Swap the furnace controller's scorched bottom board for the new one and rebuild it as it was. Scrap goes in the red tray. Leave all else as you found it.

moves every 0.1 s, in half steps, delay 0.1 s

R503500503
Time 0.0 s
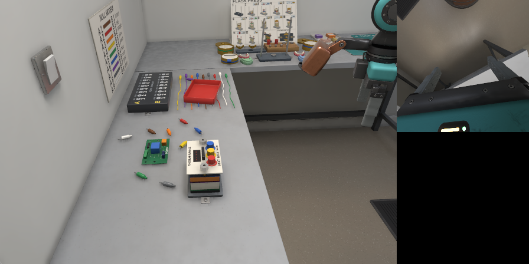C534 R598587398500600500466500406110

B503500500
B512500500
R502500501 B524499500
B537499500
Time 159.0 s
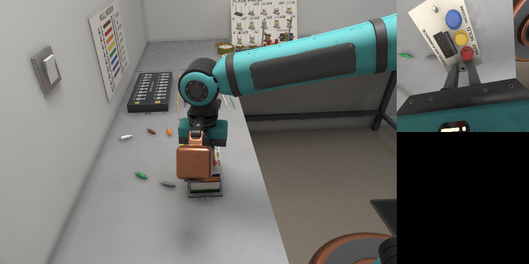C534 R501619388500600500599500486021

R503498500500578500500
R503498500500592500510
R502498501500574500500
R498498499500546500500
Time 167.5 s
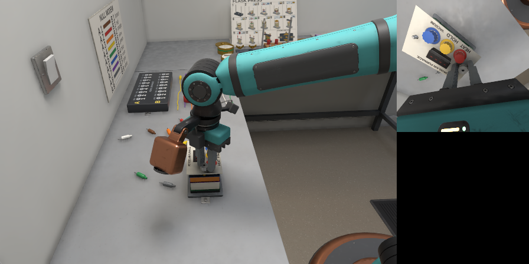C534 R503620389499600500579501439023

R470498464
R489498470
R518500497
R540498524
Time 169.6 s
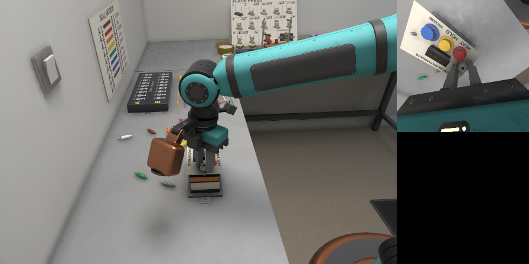C534 R502620388500600500579500439023

R476498485
R481498479
R497498482
R523498504
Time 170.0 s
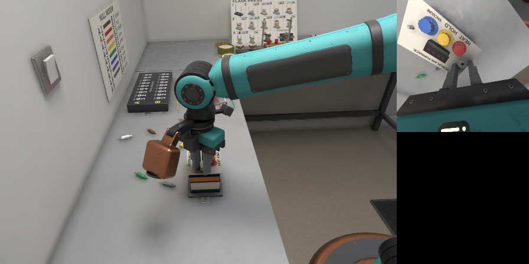C534 R499620385501600500579500439023

R540496527
R534496537
R515496529
R486496501
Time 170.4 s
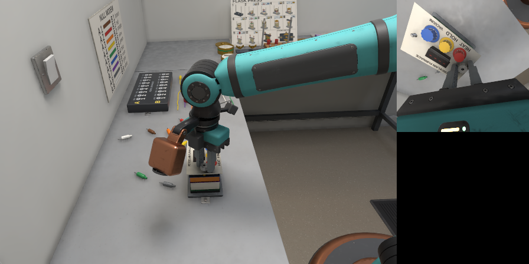C534 R502620389499600500579501439024

R467498474
R470500464
R489500470
R515500497
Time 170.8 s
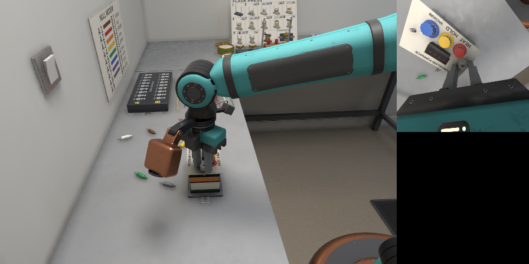C534 R500620386501600500579499439023

R537498524
R532496536
R518496531
R497496513
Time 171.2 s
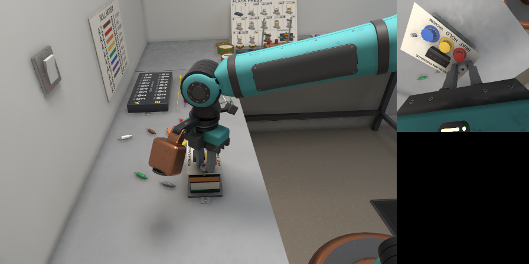C534 R502620389499600500579501439024

R484498497
R485498487
R492498485500500500489
R496498486
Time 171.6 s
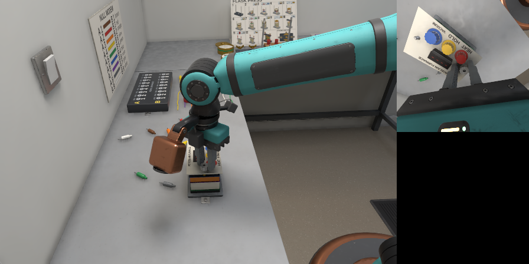C534 R502620388501600500579499439021

R498498493
hold
R498498493500504503500
R497498495500518503490
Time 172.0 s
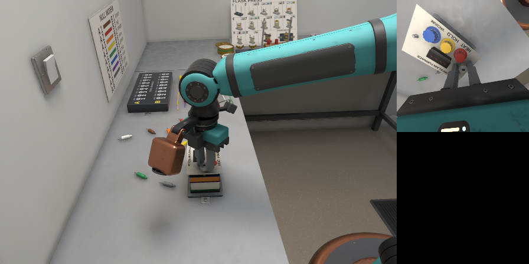C534 R502620388501600500579500439021

R497498495499534502500
R497498495499540502500
R497498495499536502500
hold
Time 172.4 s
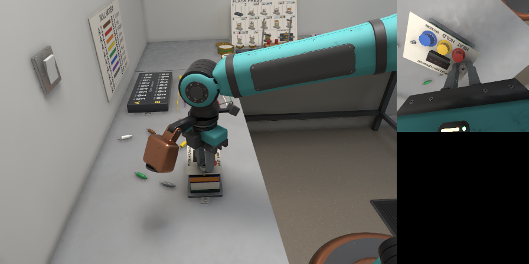C534 R502620388501600501569500427020

R498498496500512503500
hold
hold
hold
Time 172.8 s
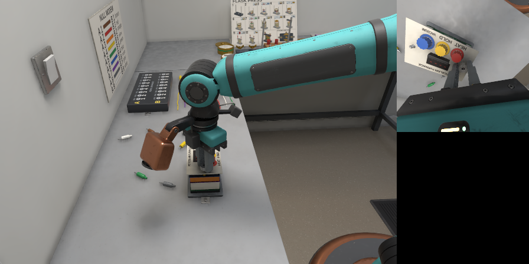C534 R502620388501600501563500423020

hold
R498498496499534502500
R500498497499564502500
R498498499499586502500
R498498499499586502500
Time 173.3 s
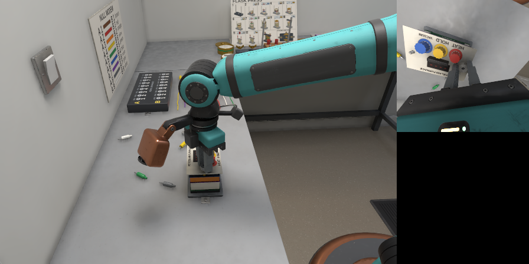C534 R502620388501600500544500410020

R498498499500562503500
R500498500
R502498501502516501500
hold
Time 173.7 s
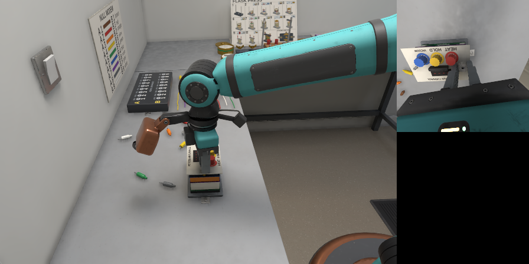C534 R501620387500600500520500402021

hold
hold
R502498501500502500510
R502498501500502500507
hold
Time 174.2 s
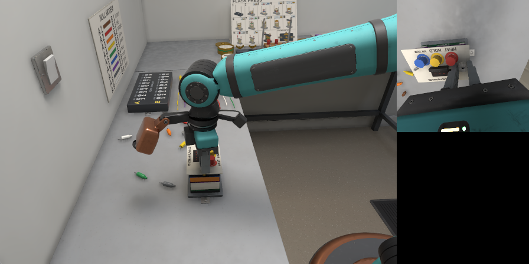C534 R501620387500600500518500402024

hold
R503494500
R503476500
R502454504500502500500
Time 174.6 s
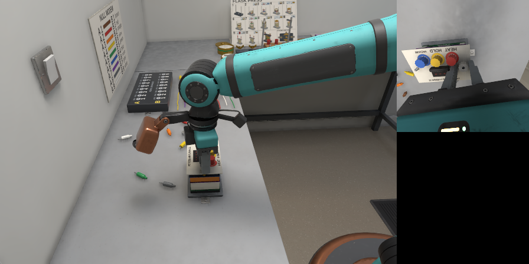C534 R501619388500600500518500402028

R495442524500504500500
R487444552500508500500
R477464588500512500500
R470486614500514500500
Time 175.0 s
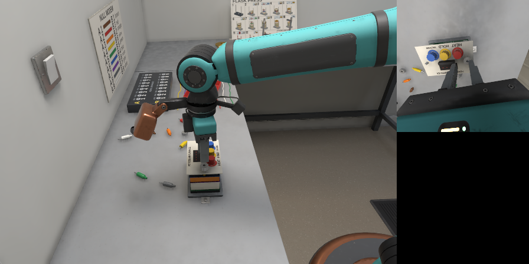C534 R500612392500600500515500401028

R469506631500516500500
R466518637500516500500
R468528639500516500500
R466536637502516501500
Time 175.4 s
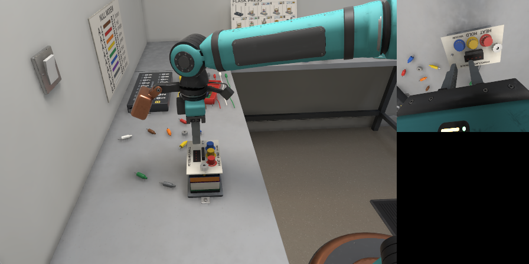C534 R495613411500600499507499400028

R466542637503516500500
R466546634503516500500
R466550634503516500500
R467554630502516501500
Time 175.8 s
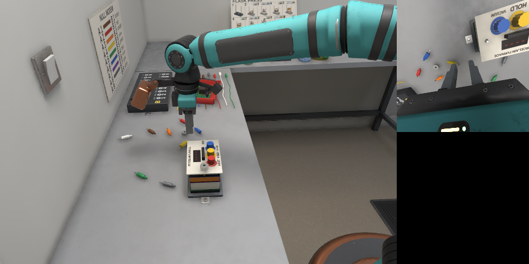C534 R490619433500600500498500400028

R469560624502514501500
R471564613500514500500
R477562591500512500500
R485556564500510500500
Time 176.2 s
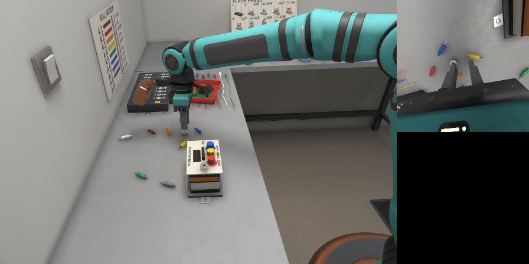C534 R484630454500600499489499401028

R491538535
hold
R500506503503502500500
hold
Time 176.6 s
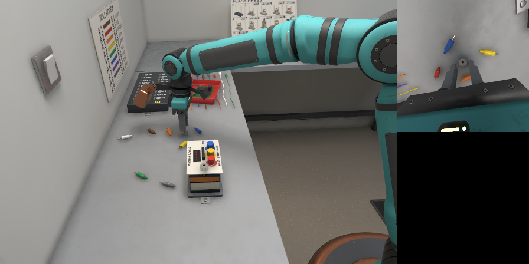C534 R483635458500600499487499401028

R501496498
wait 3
R500496497
hold
hold
R503510497
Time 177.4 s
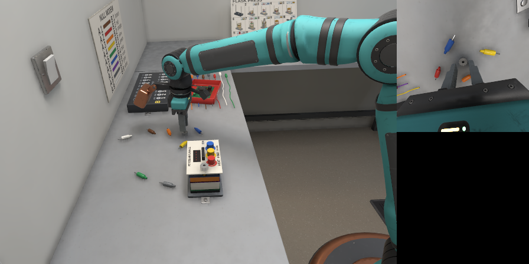C534 R483635458500600500486500401028

R504524495
R505534497
R503534497
R503522497
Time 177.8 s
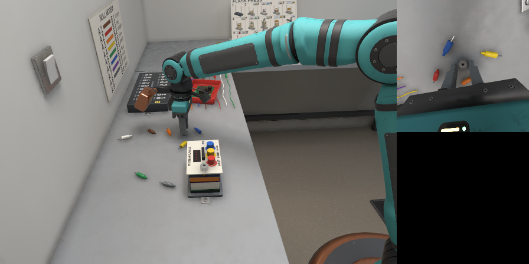C534 R483639458500600500486500401028

hold
R501502498
R501498498
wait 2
R501496498500500500489
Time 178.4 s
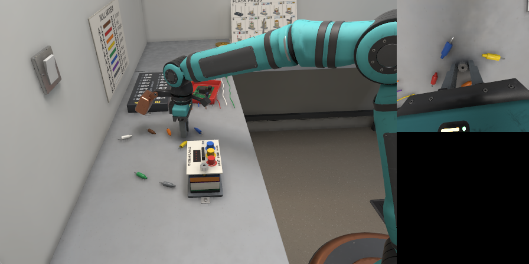C534 R484641458500600500486500401028

hold
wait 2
R503494497
R504476493500500500495
R507452482500502500500
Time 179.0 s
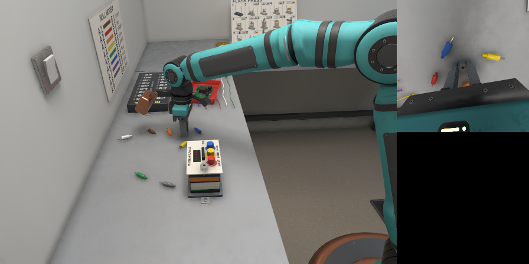C534 R484641458500600500486500401021

R516426461500506500500
R525408437500510500500
R535402417500510500500
R538400404500512500500
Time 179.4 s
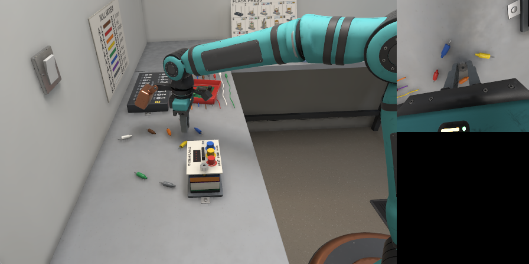C534 R486631452500600500483500401021

R540404395500512500500
R544408390500512500500
R546414386500512500500
R548422386500512500500
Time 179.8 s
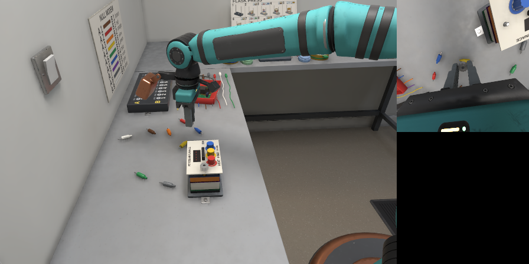C534 R491618439500600500478500403021

R546436389500512500500
R544456398497510500500
R533492422497508500500
R522526450
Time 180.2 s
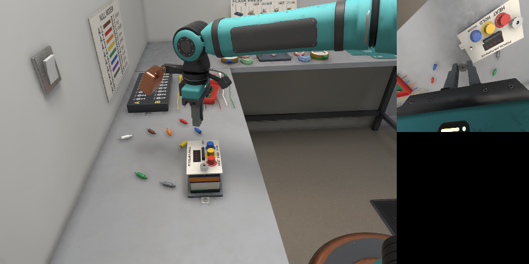C534 R498607422500600501471501404021

R510550477
R505558491
R503542497
hold
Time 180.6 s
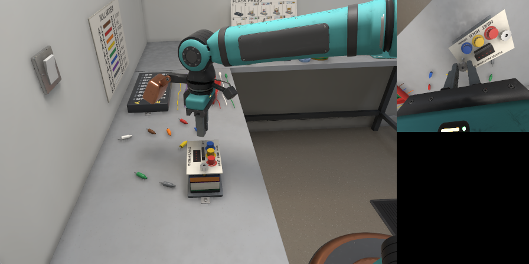C534 R500614415500600500469500405021

R501508498
hold
hold
hold
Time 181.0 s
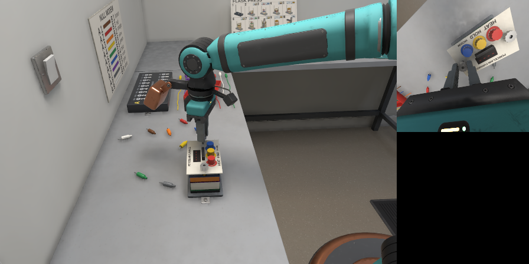C534 R500616415500600500469500405021

hold
R501500498
R501502498
R501506498
R501510498
R501512498
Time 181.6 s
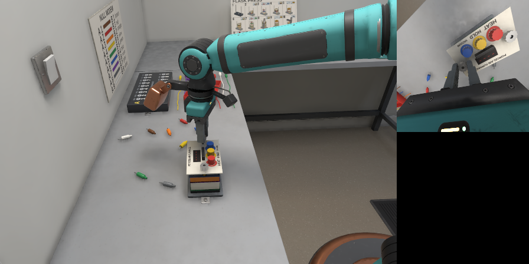C534 R500617415500600500469500405021

R501512498
hold
hold
hold
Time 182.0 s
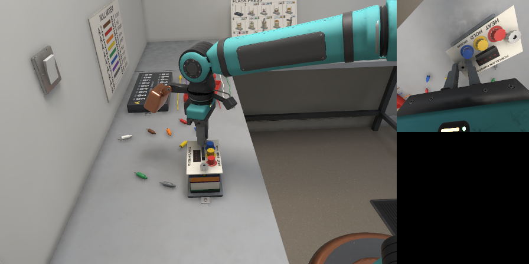C534 R500619415500600500469500405020

R500500497500524500500
R500500497500548500500
R500500497500578500500
R500500497500592500510
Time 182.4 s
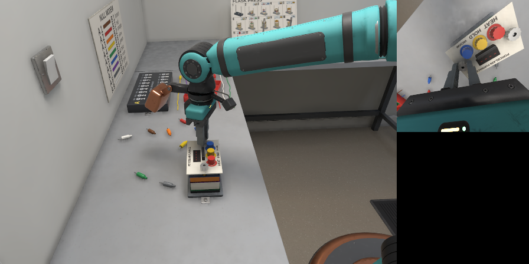C534 R500619415500600500461500408020

R500500497500576500503
R500498500
R498496514
R492496528
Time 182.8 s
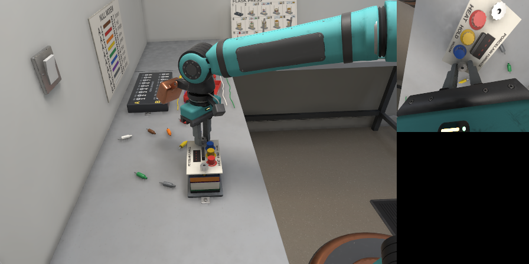C534 R500619415500600500427500432023

R486496522
R485498505
R504496477
R522498456
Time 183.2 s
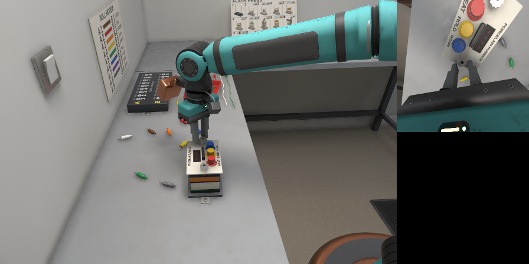C534 R498619418500600500426500433023

R534498463
R528496482
R504498517
R483498541
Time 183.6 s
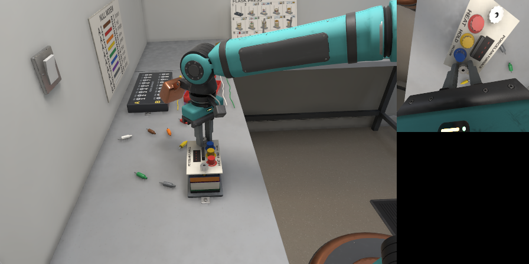C534 R502619414500600500426500433023

R470498535
R474498515
R499498483
R521498457
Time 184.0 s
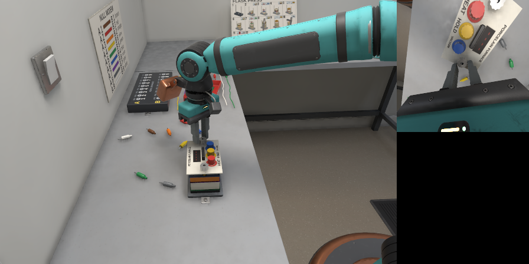C534 R498619418500600499426500433023

R534498463
R528498482
R504498517
R482498542
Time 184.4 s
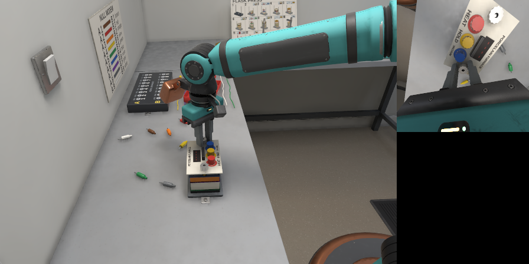C534 R502619413500600500426500433023

R470498535
R476498516
R500498482
R521498457
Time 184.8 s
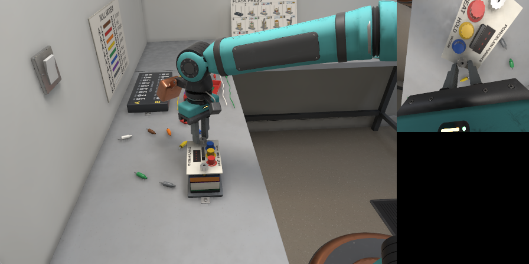C534 R498619418500600499426500433023

R533498462
R528498482
R504498517
R483498541
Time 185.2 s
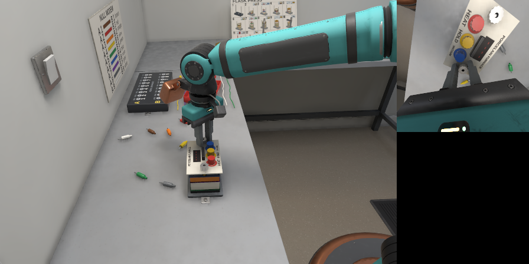C534 R502619413500600500426500433023

R470498535
R474498515
R497498482
R521498457
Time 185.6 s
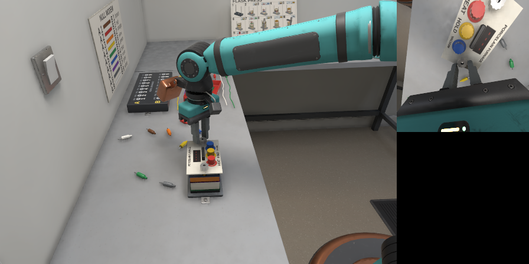C534 R498619418500600499426500433023

R534498463
R530498484
R504498517
R482498540
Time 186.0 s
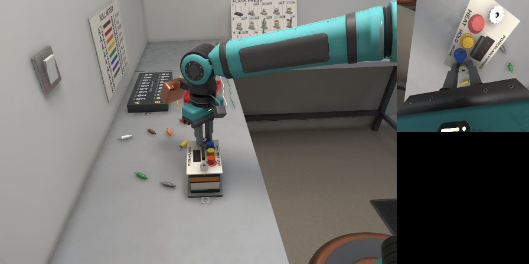C534 R502619414500600500426500433023

R470498535
R474498515
R499498483
R521498457
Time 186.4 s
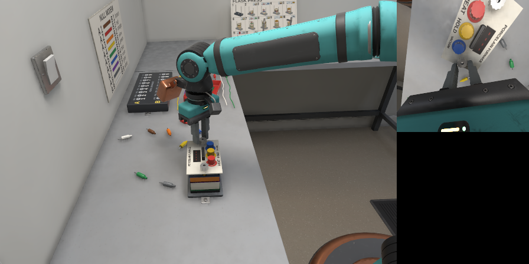C534 R498619418500600499426500433023

R534498463
R531498479
R510498501
R493498515
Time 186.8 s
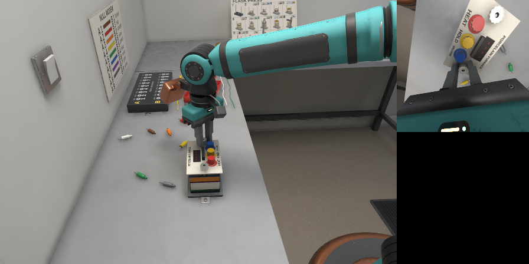C534 R502619413500600500426500433023

R487498512
R491498508
hold
hold
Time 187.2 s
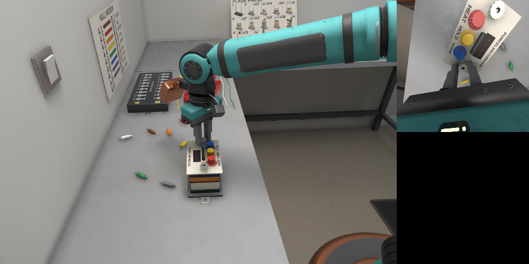C534 R500619415500600500426500433023

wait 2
R495498515
R491498526
R483498523
R485498505
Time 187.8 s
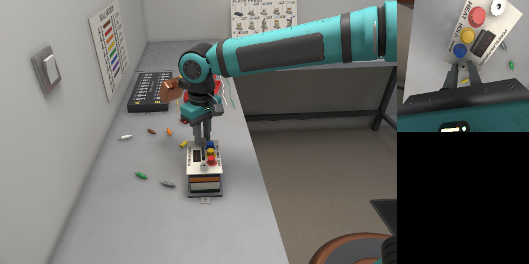C534 R499619417500600499426500433024

R503498479
R522496456
R534496463
R530496484
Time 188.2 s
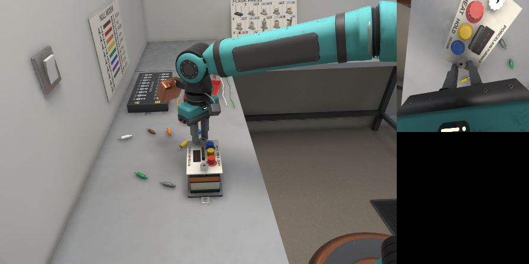C534 R500620415500600500426500433025

R504498517
R483498541
R470498535
R474498515
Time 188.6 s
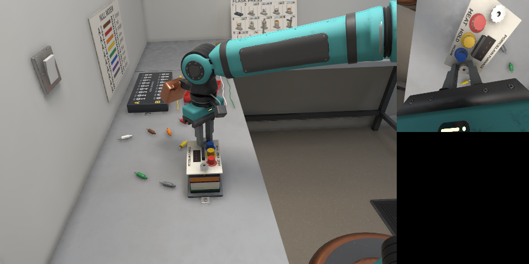C534 R501619415500600500426500433024

R497498482
R521498457
R534498463
R530498484
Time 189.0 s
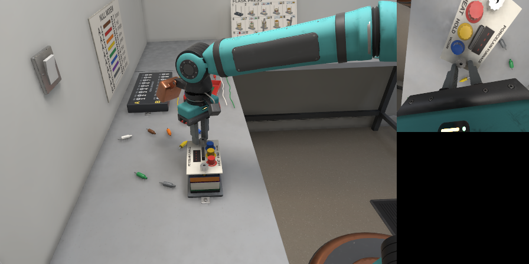C534 R499620416500600500426500433024

R504498517
R482498540
R470498535
R474498515
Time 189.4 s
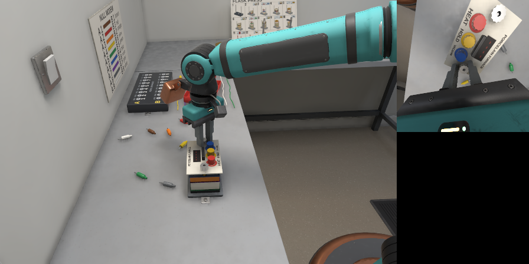C534 R501619415500600500426500433024

R499498483
R521496457
R534498463
R528496482
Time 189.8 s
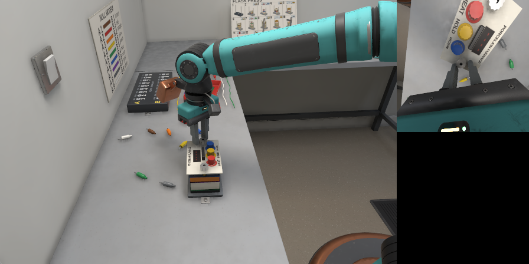C534 R499620416500600500426500433024

R504498517
R480498541
R470498535
R474498515
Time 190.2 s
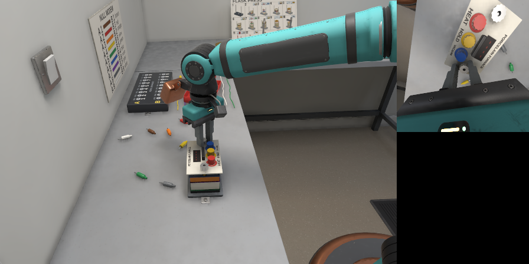C534 R501619415500600500426500433024

R500498482
R521498457
R534498463
R528498482
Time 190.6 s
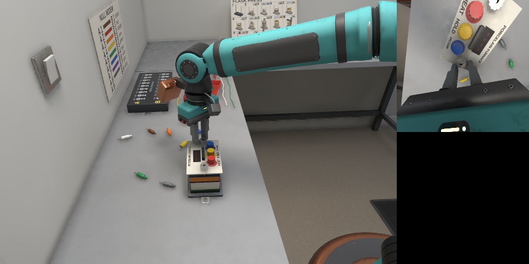C534 R500620415500600500426500433024

R505498515
R482498540
R470498535
R476498516
